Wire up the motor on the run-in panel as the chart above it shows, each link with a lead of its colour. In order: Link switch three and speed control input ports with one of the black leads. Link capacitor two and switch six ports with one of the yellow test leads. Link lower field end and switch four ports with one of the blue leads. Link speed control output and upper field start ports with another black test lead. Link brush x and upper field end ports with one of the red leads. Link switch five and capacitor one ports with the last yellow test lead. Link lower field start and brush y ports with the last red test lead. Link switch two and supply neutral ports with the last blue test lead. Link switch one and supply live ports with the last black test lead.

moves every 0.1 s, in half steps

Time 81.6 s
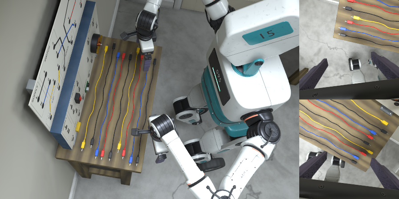C570 R512826417500600500479500598128e543739483 L526826319500600500479500598128e570768259

hold
B499500494
B497500479
B495500461
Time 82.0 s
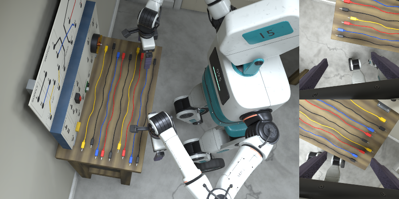C570 R514826420500600500481500598128e547739485 L524826321500600500481500598128e567768260

R502500504 B494500449
L498500503 B494500447
L499500502 B494501454
B496501469
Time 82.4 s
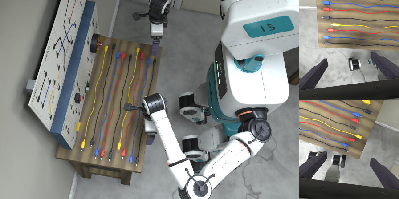C570 R525826437500600500498500600128e566740495 L519826338500600500498500600128e552768270

B498500487
R498500496 L499500497
hold
L501500498
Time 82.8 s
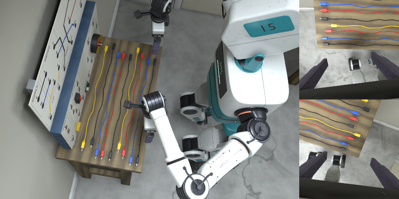C570 R526826438500600500499500600128e569739496 L519826339500600500499500600128e550768271

hold
hold
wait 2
R500498504500502500500
R497498510501504503500
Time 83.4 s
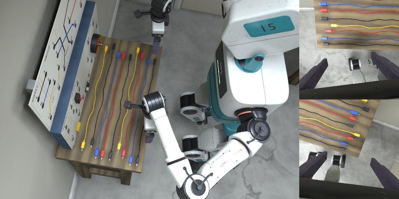C570 R526825438500600500500500600128e569739496 L519826339500600500499500600128e550768271

R494496518501508503500
R495494525501510503500e519498511
R494492531500512504500e523496511
R492492537501516505500e529498514
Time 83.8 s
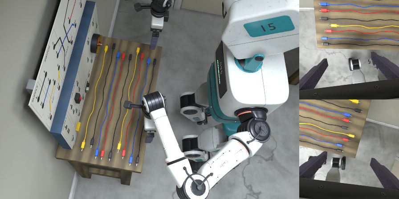C570 R524824444497600500508500600128e573739499 L519826339500600500499500600128e550768271

R494490543501518505500e532500516
R494490545500520504500e536502518
R494490550499522506500e538506522
R498492552499524506500e542510524
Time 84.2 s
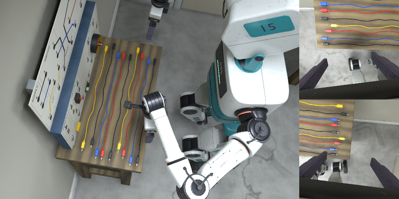C570 R523822455492600500524501597128e582740503 L519826339500600500499500600128e550768271

R501494554499524506500e544512523
R502496552497526505500e546518524
R503498550494526506500e546522524
R507504548493526505500e546528524
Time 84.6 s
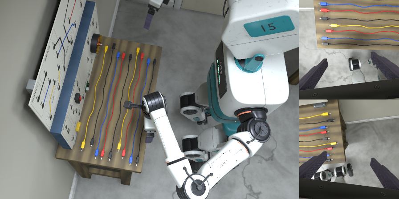C570 R524821466488599498543507590128e592745509 L519826339500600500499500600128e550768271

R509508540491528504500e544534523
R509512533491526504500e538542522
R508516526489524503500e534546522
R506522517486522501500e532548521
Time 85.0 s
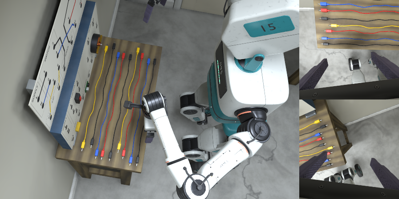C570 R525824472485599493558515580128e601755515 L519826339500600500499500600128e550768271

R503524506483520502500e522556518
R501526494484518500500e513564517
R499530481484514500500e505562512
R496530470484510500500e493564508
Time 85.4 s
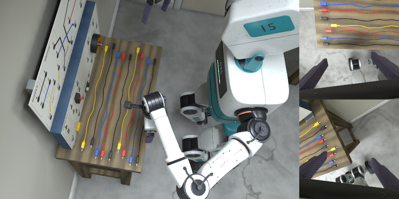C570 R525831470482596480568527568128e604768518 L519826339500600500499500600128e550768271

R494528459484506500500e484562507
R490526450485504498500
R486522441487500499500e463560499
R485520434489496498500e456554495
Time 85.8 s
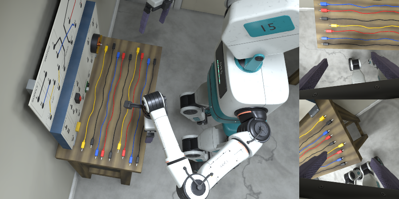C570 R523836460482594471570533564128e599782519 L519826339500600500499500600128e550768271

R484512428491494499500e446540489
R485508426494492499500e441530486
R485506426497488501500e437524482
R487502427499486502500e438514480
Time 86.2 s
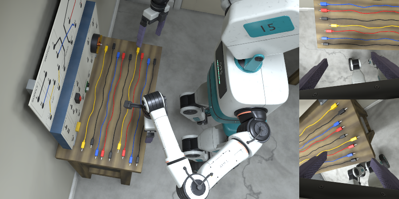C570 R519838442486593465565535568128e586790515 L519825339500600500499500600128e550768271

R490500429503486502500e433504475
R492498435508486502500e433494475
R492496442511486504500e436484475
R491494451512488507500e441478470
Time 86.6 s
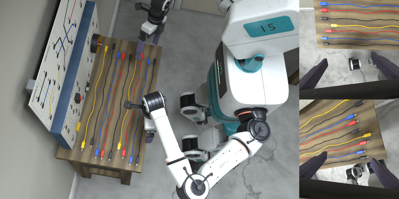C570 R518837428487595471556532576128e571789509 L519826339500600500499500600128e550768271

R492494458515488506500e444468470
R494494466517488507500e447460467
R492494474518490508500e454456471
R489494482520492509500e459454467
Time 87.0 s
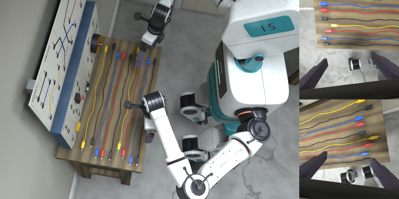C570 R516836421483597483548523585128e559780502 L519826339500600500499500600128e550768271

R490492490519492511500e467454469
R489490496519494511500e473452471
R487490502521496512500e476450470
R486492504519496511500e480452470
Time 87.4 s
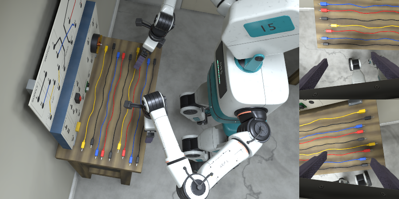C570 R513834421475597497543514589128e552770495 L519826339500600500499500600128e550768271

R486490508517496510500e486458473
R486488513517498510500e489460475
R488488514516500509500e492462477
R489488512514500508500e495466481
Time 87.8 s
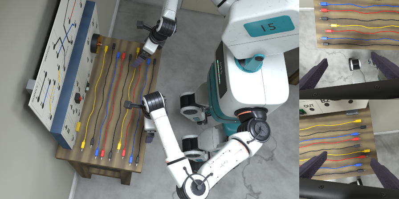C570 R510832423469595508541506591128e550760490 L519826339500600500499500600128e550768271

R490490510512500507500e497470482
R490492510509500508500e498474483
R492492509508500507500e500480488
R496494507505500503500
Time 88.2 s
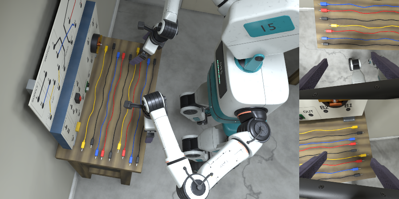C570 R508830425463592515541501591128e549755487 L519826339500600500499500600128e550768271

R498498503503500502500
hold
R500500500
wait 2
L494502494498496503460
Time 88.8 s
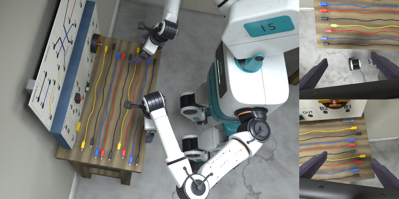C570 R508830426463591517541500591128e549754487 L519826339500600500499500600128e550768271

L485502489499490506460
L477504484498484511460
L471506478495478516500
L471506478493474519460
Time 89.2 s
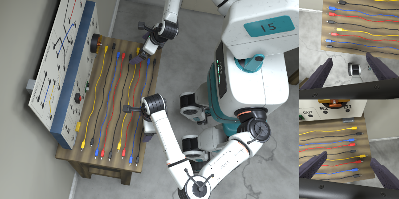C570 R508830426463591517541500591128e549754487 L515827336494600498489501599098e551768270

L474506480493472519460
L475506483493472519460
L475504483493472519460
L475504483493472519460
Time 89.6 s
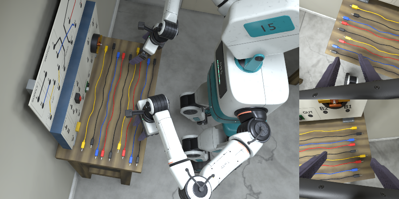C570 R508830426463591517541500591128e549754487 L509828332481598490468503595054e551767270

L473506482493472519475
L470506480494474518500
L468506479495476516500
L474504485495480513500
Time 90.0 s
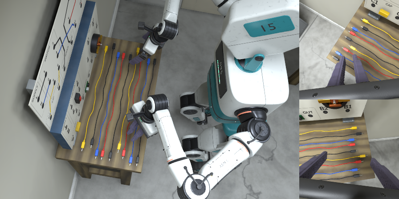C570 R508830426463591517541500591128e549754487 L502829327469593480446501584022e550768271

L483502490497488510500
L491502495
hold
L500500500500500500500
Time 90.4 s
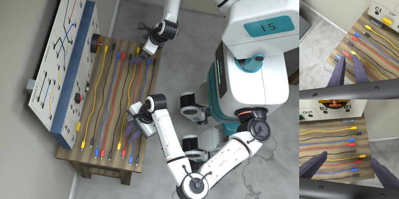C570 R508830426463591517541500591128e549754487 L499830326467591476442500581022e550768272

hold
R498500499500502500460 L499500502
R496504502502506501460 L495504501497496501500
R492508507502510504460 L488510500496492502500
R483516513506520506500 L477516503497486505500
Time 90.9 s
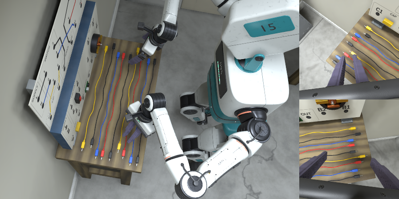C570 R507830426462591519545500589127e548754485 L498831326467591474439500579022e548768273

R476522521507530508460 L468522503496482507500
R470528524508532509460 L460530505494480506500
R467534529510534510460 L455534506493478508500
R463536532509536512460 L450536506494478510500
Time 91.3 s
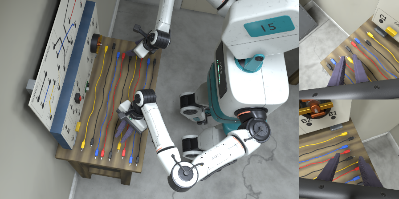C570 R501837432463586534565498576047e543757479 L490837327467588465427500569022e542771282

R462538533509536512477 L446538506494478510500
R462540533510534510500 L445540507495478509500
R459540534510534510500 L445540507495478509500
R459538534509534512500 L444540505494478510500
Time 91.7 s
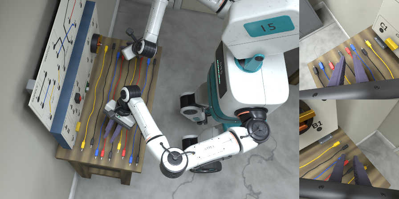C570 R493844438467581548582499558024e537763471 L479844328468584457418498557022e536776294

R462538533507534511500e480528463 L446540506494478510500
R463536532507534511500 L449538508495478509500
R465534528509534512500 L452534507495480509500
R470530524510532510500 L458530505495480509500
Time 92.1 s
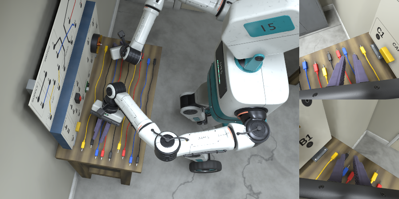C570 R484854446477574563595504530024e533770462 L466854329472580446408495540022e532783310

R475524520508530509500 L463526504495482509500
R482518515505522507500 L473516503496486507500
R490510510503514506500 L485510503497492505500
R495504504 L495504501498496503500
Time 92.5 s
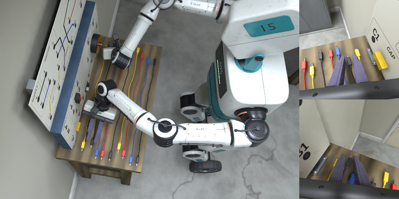C570 R480858450485570570599508514024e531777455 L460858330475577441405492529022e531788322

L497502501
R500500500500500500500
hold
hold
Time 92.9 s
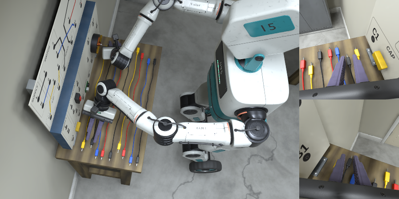C570 R479858450485569571599509512024e531777455 L460859330475576440405491529022e531788323

R501508498 L501506498500502500500
R500514500 L501514498
R500520500 L500522500501502498500
R500524500 L500522500
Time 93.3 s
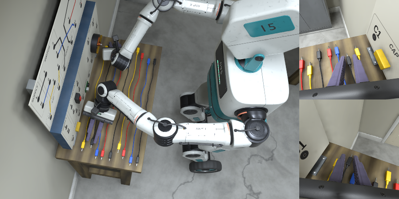C570 R479861450485569570599509512024e530779454 L460861330475576441405492530022e532790322

R499520502500502500500 L502518501500502500500
R499512502 L500514500
R500506500
hold
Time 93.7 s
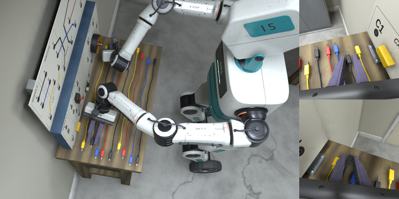C570 R479864450486569571599508511024e530781453 L460864330474576441405492531022e532791323

hold
R500498500500498500496
R500500500
L500500500
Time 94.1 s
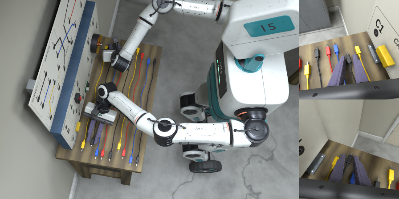C570 R479864450485569570599509512024e530781454 L460864330474576441405492531022e532791323

hold
R500500500500502500495 L500502500
hold
R500502500500500500500
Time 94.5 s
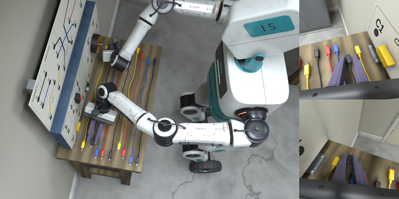C570 R479864450486569571599509511016e530781453 L460864330474576441405492531022e532791323

hold
R500500500500500500492 L500500500500500500478
R500500500500500500492
R500500500500500500494
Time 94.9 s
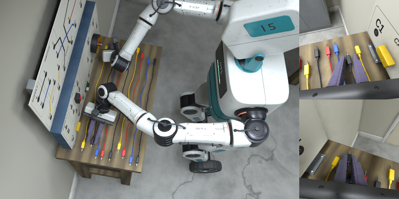C570 R479864450486569571599509511012e530781453 L460864330474576441405492531014e532791323

R500500500500500500494
R500500500500500500494
hold
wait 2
R500494500 L500496500
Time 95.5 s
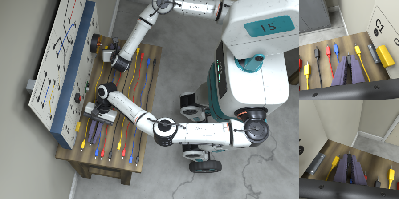C570 R479864450486569571599509511012e530781454 L460864330474576441405492531012e532791323

R500486500 L500488500
R499476497500498500500 L500474500502502501500
R500470496500494500500 L500464504502506501500
R504472486500488500500 L500456512503512502500
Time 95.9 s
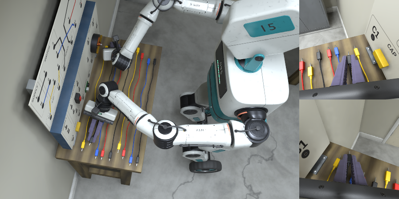C570 R479859449483569570598509515012e530778455 L460858331471577443406490534012e531788320

R502474476499482502500 L502450517505520503500
R503478467499476502500 L504448521509528505500
R503482460499470502500 L504448525510534506500
R501484450499466502500 L503450527510536506500
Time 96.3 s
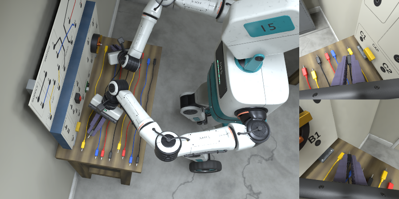C570 R480854441468569564593510535012e531772457 L461847336456578456417484553012e532779307

R499482442497466501500 L504454525510536506500
R496482431497464501500 L503458523511534504500
R495482425499464502500 L503460523511534504500
R492482422499464502500 L503462523510536506500
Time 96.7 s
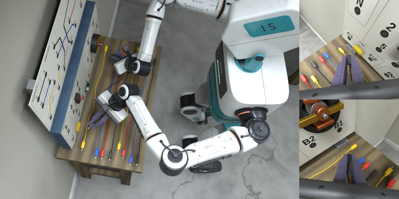C570 R479850426451570552580512559012e531768454 L461837341443579477435475572012e536773294

R492480422499462502500 L501462522509536508500
R492482422496462502500 L501462522510536506500
R490482422496462502500 L501458526510536506500
R484484419498462503500 L501452531510536506500
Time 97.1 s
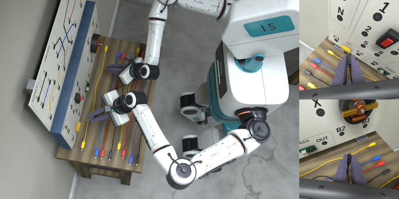C570 R477846408437569535559514579012e531764451 L462828346436577500459466585012e541771283

R478486415499464502500 L501444535510534506500
R469488415497466501500 L497436540510534506500
R463492416496466502500 L496434546510536506500
R463498421498470503500 L497438549510536506500
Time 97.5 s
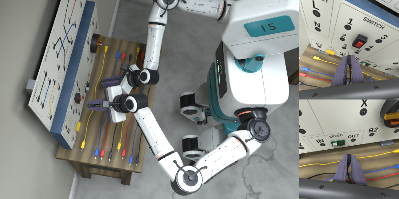C570 R470844389429569516537516592012e531764445 L461814356435573523485458589012e545768277

R464502423499472502500 L496444551510536506500
R467504430497474501500 L495448548510534506500
R469504438496478502500 L496452546510532506500
R475502455499484502500 L498464536507524504500
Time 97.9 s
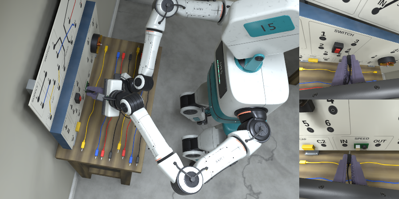C570 R463844375427568503520517596012e530767439 L460803366441568544509451587012e545768277

R485502470499488502500 L499478522505516503500
R495502485 L500488512
Le503490499
R499498502
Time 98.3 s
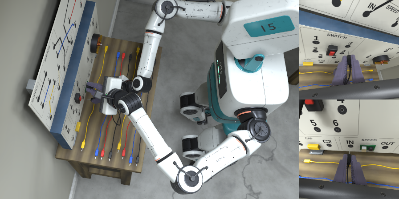C570 R461845372426568500516518597012e530768438 L461800369442566548514450585012e545767278

R499498502
hold
hold
L500502500
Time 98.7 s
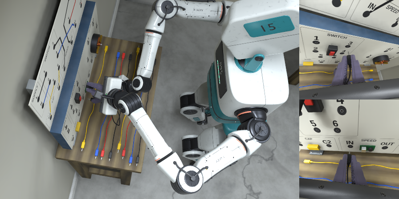C570 R461845372426568500516518597012e530768438 L461800369442566548514450585012e545767278

L500504500
hold
hold
hold
R490500501501500498500 L490498501
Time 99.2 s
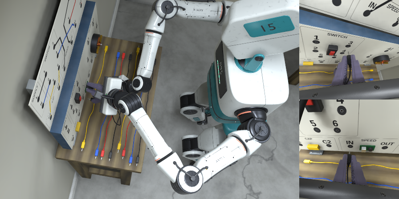C570 R461845372426568500516518597012e530768438 L461801369443566548514450585012e545767278

R482500503 L482498503498502499500
R479502504499498497500 L479500504
R482500503 L482500503
R485500503 L485500503
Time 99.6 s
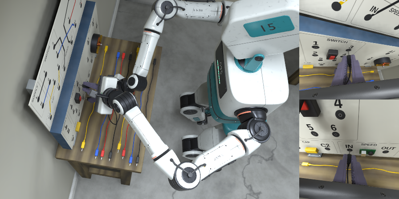C570 R457845373428569499515517597012e530769438 L456801369443567548514450586012e543767281

R487500502 L486500504
R493500500 L490500501
hold
R496500500
hold
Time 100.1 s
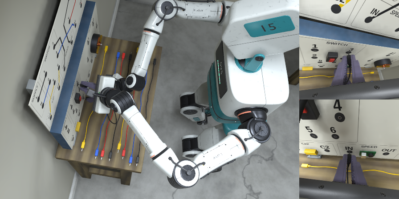C570 R456845373428569499516517597012e530769438 L455801370444567548514450586012e542768282

R495500501
R488500500 L491498499501498503500
R483500502 L486498501
R479500504501500503500 L478498501
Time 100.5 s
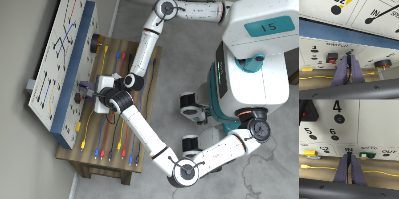C570 R455845373428569500516517597012e530769437 L454801370443567548514450586012e542768283

R475500504500500504500 L476498502501498503500
R467502504 L470500504501498505500
R462502506500500507500 L466500503
R466502506 L471500502501496505500
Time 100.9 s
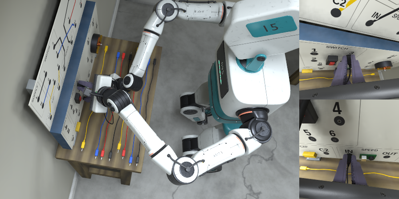C570 R453845373428569500516517597012e530770436 L452801370443567548514451586012e541768285

hold
hold
L471500502
R472500505 L474500501
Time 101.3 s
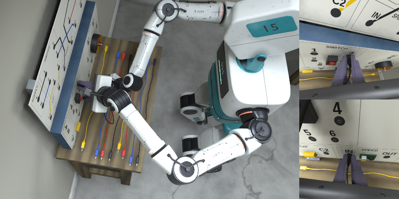C570 R453845373428569500516517597012e530770437 L452801370443567547514451586012e541768285

R482500503500500504500 L484500500502498504500
R493500500498500503500 L494500499
R500500500499500502500 L501498498501500503500
R504500500 L506498497
